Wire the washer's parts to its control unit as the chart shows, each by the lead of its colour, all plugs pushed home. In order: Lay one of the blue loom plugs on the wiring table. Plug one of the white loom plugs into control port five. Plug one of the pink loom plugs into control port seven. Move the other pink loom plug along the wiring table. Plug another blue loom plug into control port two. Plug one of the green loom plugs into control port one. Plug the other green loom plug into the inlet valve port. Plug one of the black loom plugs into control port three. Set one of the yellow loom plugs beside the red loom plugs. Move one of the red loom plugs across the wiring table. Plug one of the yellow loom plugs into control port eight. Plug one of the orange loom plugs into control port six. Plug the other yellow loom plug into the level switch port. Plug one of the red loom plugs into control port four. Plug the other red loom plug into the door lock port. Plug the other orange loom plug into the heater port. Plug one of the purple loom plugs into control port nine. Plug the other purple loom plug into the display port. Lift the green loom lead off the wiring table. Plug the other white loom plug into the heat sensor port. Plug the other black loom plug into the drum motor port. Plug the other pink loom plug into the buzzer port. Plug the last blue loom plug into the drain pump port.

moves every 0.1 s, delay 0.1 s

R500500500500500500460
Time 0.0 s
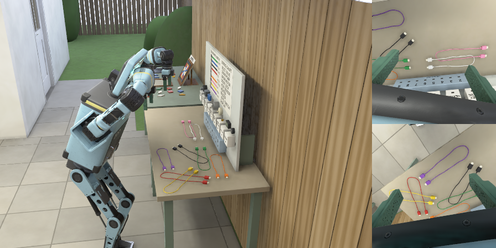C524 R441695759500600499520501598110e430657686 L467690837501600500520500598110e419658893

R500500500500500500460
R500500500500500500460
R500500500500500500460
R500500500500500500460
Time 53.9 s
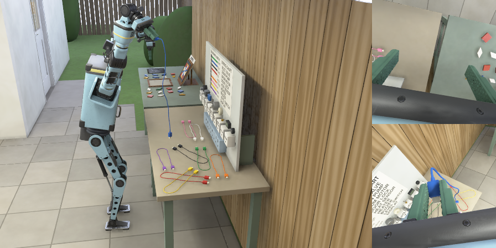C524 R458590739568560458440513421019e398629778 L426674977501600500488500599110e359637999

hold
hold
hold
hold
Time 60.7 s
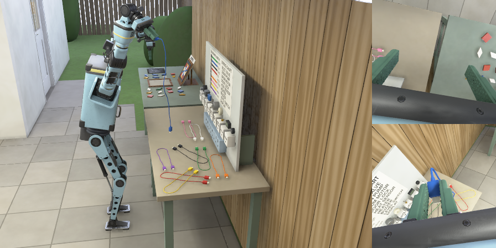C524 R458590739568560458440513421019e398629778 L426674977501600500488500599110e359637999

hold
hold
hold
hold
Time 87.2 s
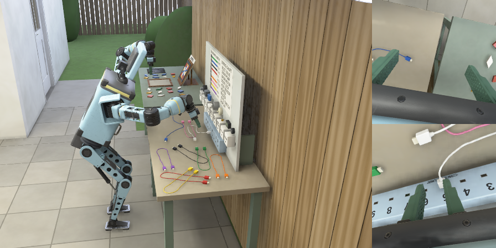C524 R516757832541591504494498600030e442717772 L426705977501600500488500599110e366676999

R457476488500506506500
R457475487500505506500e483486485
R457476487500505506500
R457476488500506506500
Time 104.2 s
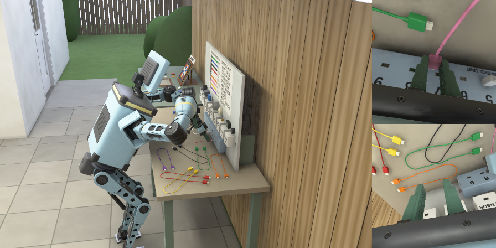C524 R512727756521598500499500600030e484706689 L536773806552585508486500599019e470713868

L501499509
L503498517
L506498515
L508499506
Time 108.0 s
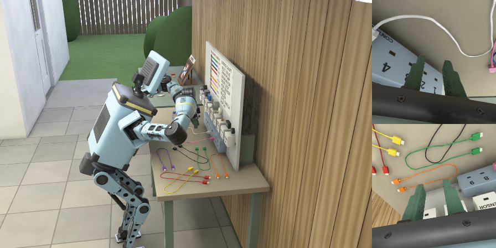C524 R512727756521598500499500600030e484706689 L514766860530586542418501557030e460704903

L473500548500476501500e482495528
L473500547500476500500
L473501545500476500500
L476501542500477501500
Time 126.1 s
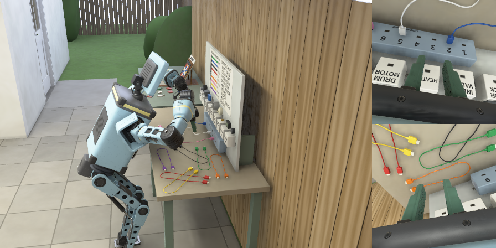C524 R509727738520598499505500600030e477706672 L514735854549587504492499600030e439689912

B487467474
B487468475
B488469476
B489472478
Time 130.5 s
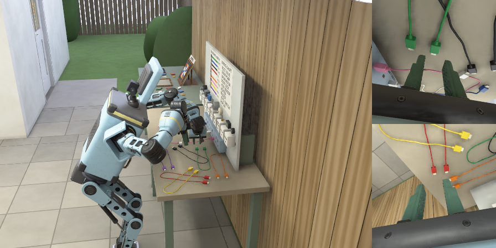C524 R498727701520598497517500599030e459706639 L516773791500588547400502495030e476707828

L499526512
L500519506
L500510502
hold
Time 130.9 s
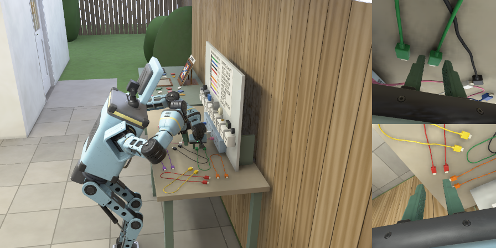C524 R498727701520598497517500599030e459706639 L516784795497587550400500493030e477712828

hold
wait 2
L500500500500500501470
hold
L500500500500500500500
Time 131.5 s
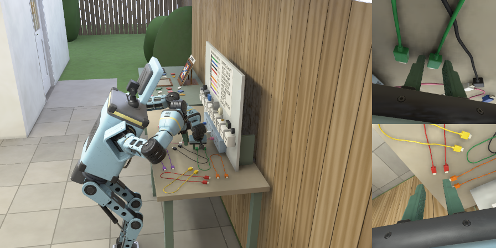C524 R498727701520598497517500599030e459706639 L516784795496587550400500493020e477712828

hold
hold
hold
L499489501500501500500
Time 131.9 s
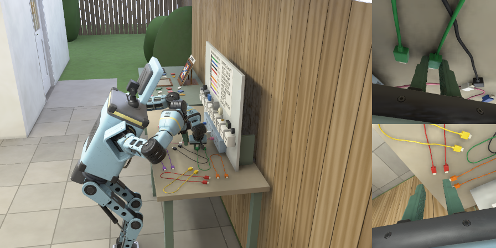C524 R498727701520598497517500599030e459706639 L516784795496587550400500493019e477712828

L498477503500503500500
L499466509500508500500
L500459515500513500500
L501456523500517501500e488466528
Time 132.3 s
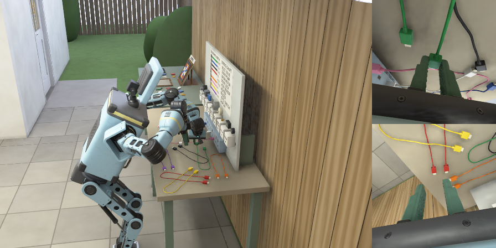C524 R498727700520598497517500599030e459706639 L516770799503587550400501505019e475702835

L502459530501519501500
L502469539500521500500
L502479546500522500500
L502489551500521501500
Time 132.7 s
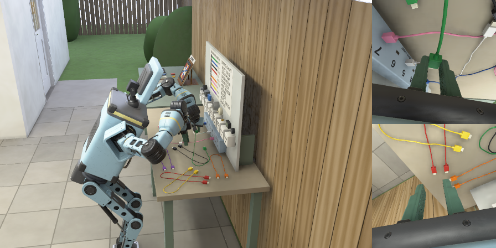C524 R498727700520598497517500599030e458706639 L517756815519586547407501536019e468691854

L502496552500520501500
L502500553500520500500e472499551
L502500552501519500500
L501500551500519500500
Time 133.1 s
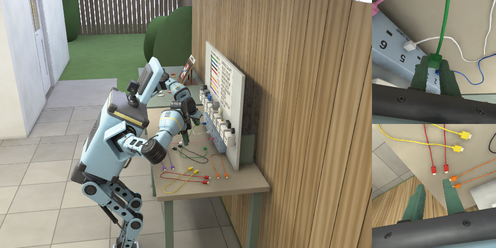C524 R498727701520598497517500599030e459706639 L518755838532586540422500562019e456691876

L501500552500519500500
L501500552500520500500
L501501551500520500500e461524541
L501502551500520500500e460527537
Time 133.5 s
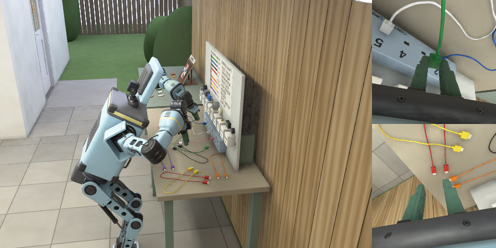C524 R498727701520598497517500599030e459706639 L519755860542586528443501582019e439698896

L501506551501520500500e460524531
L501513547500521500500e464522524
L501523541500521500500
L504532530500519500500
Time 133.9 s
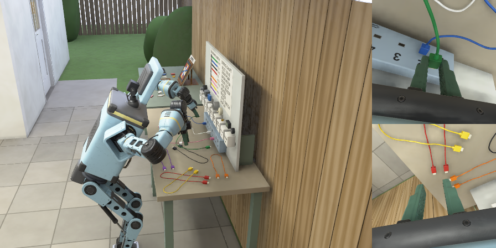C524 R498727701520598497517500599030e458706639 L520760881549586514471500596019e424708907

L508534519501514500500
L511526510501508500500
L512516505
L508507502500501500500
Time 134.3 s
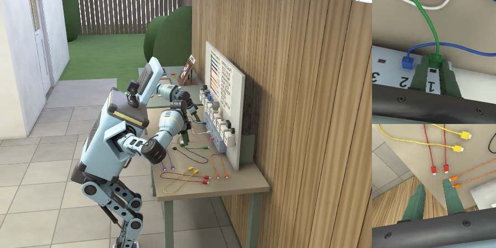C524 R498727701520598497517500599030e459706639 L524772886550586508485500599019e425713908

hold
hold
L499500500
hold
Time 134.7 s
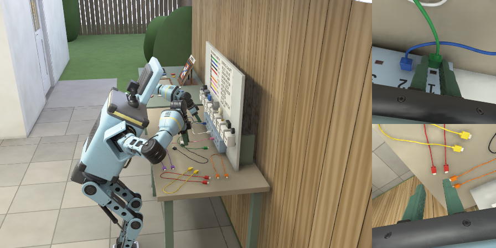C524 R498727701520598497517500599030e459706639 L525772887550586508485500599019e425714908

hold
L502500503500500499500
L504499506500500498500
L507499506500500498500
L509500503
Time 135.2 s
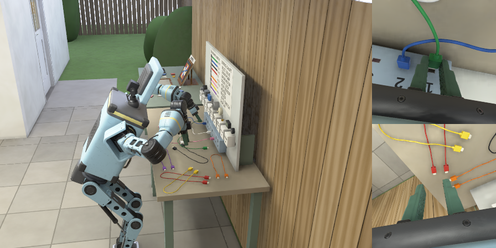C524 R498727701520598497517500599030e459706639 L527772888552585508485500599019e425714908

L510500501
L509500501
L510500502
L512499502e510497495
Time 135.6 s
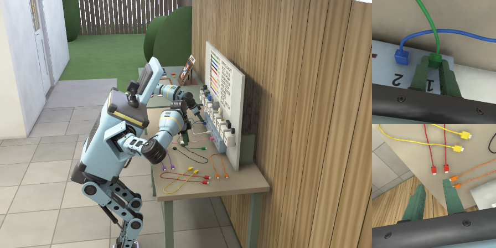C524 R498727701520598497517500599030e459706639 L530772889552585508485500599019e429714907

L514500503e512496494
L514500503
L506500501
L501500501
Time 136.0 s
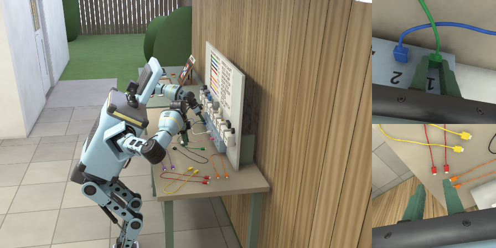C524 R498727700520598497517500599030e459706639 L532772889551586507485500599019e431713905

L500500500
hold
hold
hold
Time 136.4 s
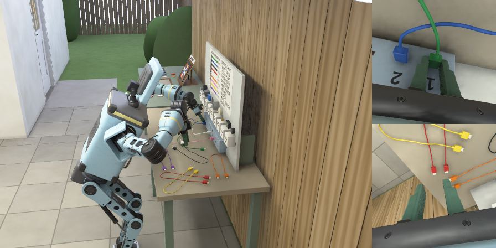C524 R498727701520598497517500599030e459706639 L532772889552585508485500599019e430713906

L501499500500500499511
hold
hold
hold
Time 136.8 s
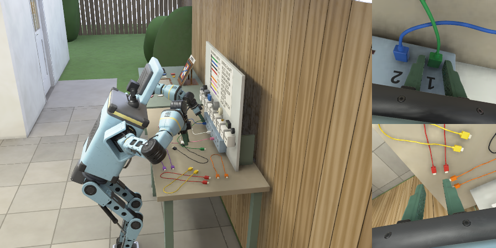C524 R498727701520598497517500599030e459706639 L532772889553585508485500599030e430713906

hold
L497496497
L492489492
L489485480500501501500
L489486466500502501500
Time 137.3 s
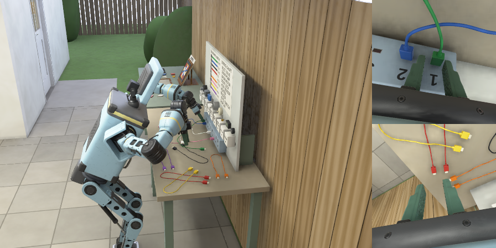C524 R498727701520598497517500599030e459706639 L529768885553585507486500599030e428712907

L492491455500503501500
L494496449500504501500e515490491
L495499448500504500500e519489488
L496500447500503500500e521491487
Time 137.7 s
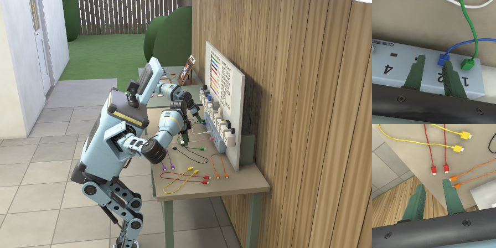C524 R498727701520598497517500599030e459706639 L526766864552585505491500600030e433708903

L496500448500503501500e523492485
L496499447500504501500e525491482
L495500447500504501500e525490480
L495500446499504501500
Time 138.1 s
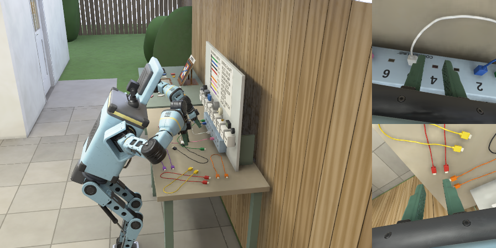C524 R498727701520598497517500599030e459706639 L523766841551586503496499600030e444704895

L496500447499503500500
L496500447500503500500
L496500448500504501500e527493469
L496500447500504501500e526490465
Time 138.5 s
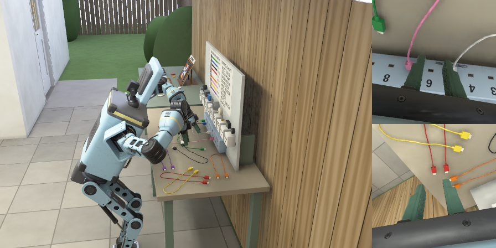C524 R498727701520598497517500599030e459706639 L521766818551586500501500600030e456701883

L496501449500504500500
L496502455500503500500
L497503464500502501500
L498505476500502500500
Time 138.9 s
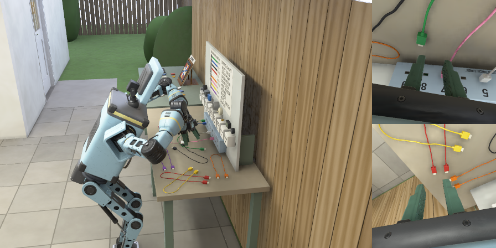C524 R498727700520598497517500599030e459706639 L519766798550587498505499600030e465699869

L499505487
L500502495499501500500
L500500499
hold
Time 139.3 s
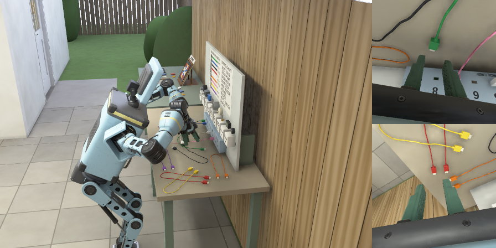C524 R498727701520598497517500599030e459706639 L519768795550587497507500600030e466700867

hold
L504506500
L509515499
L513525499
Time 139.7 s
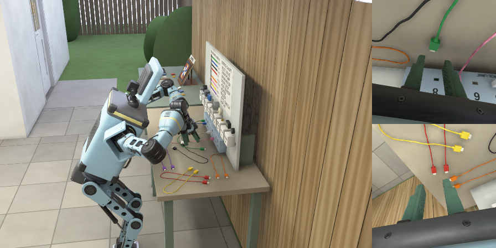C524 R498727701520598497517500599030e459706639 L521771794550587496507500600030e467702866

L515530498
L513528498
L508523499
L503514500
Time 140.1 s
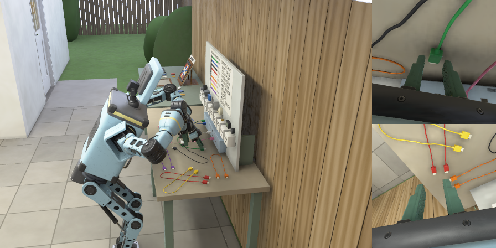C524 R498727701520598497517500599030e459706639 L526783794550587497507500600030e471710863

hold
hold
L500500500500501500470
hold
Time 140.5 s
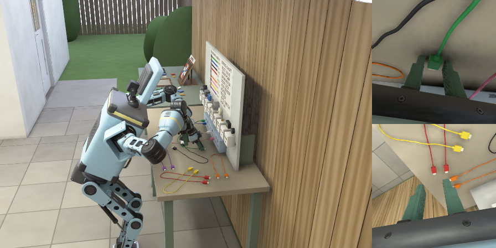C524 R498727701520598497517500599030e459706639 L526784794550587496507500600021e471711863

hold
hold
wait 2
L499490501e498491500
L498478502500499500500e495483503
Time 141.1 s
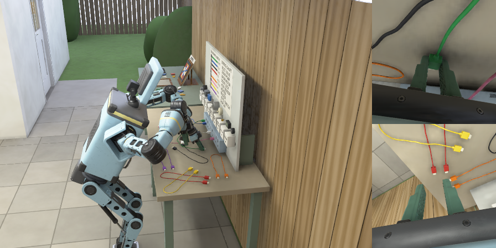C524 R498727701520598497517500599030e459706639 L526782794550587496508500600019e470709863

L497466508500498500500
L497462516500498500500
L498465530500497500500
L497471541500497500500
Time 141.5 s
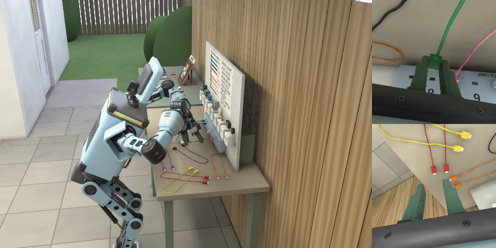C524 R498727700520598497517500599030e458706639 L525767801550586498504500600019e465701870

L497478547500497500500
L497481549500496500500
L497484549501496500500e471495531
L497484551501497500500e469496530
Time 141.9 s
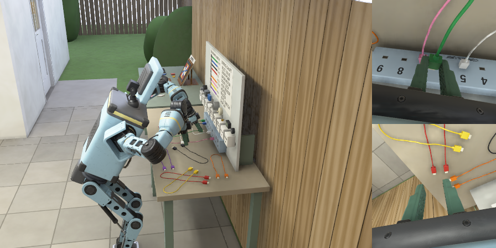C524 R498727701520598497517500599030e459706639 L524758822551586500499500600019e453699885

L497484551500497500500e469499528
L497484550500496500500
L497485551500496500500
L497485550500497500500
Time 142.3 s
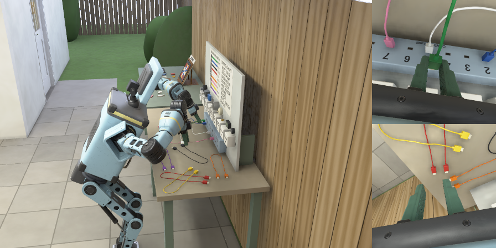C524 R498727701520598497517500599030e459706639 L523752844551586503494500600019e440700897

L497484550500497500500
L497485550501497500500e475503514
L498485550501496500500
L499485548500496500500
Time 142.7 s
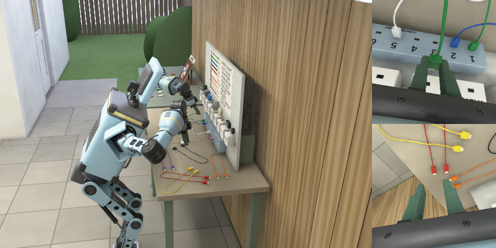C524 R498727701520598497517500599030e459706639 L522745867551586506490500599019e428702904

L502489545500497500500
L505494539500498500500
L509499526500498500500
L511503515
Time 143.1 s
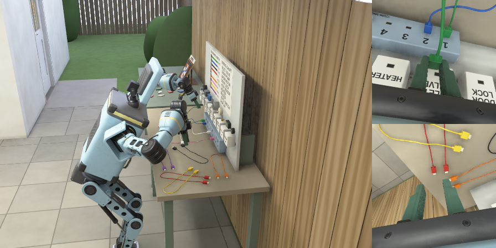C524 R498727701520598497517500599030e459706639 L524742883551586507486501599019e425704906

L508503506
hold
hold
hold
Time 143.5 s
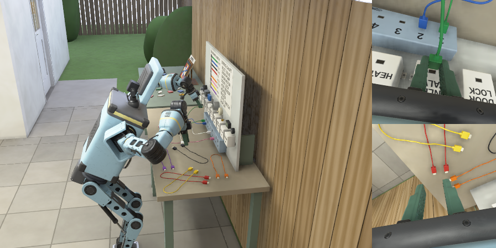C524 R498727701520598497517500599030e459706639 L526742884551586507486500599019e426705906

hold
L502501502
L504501504
L507501504
L508500502e506494496
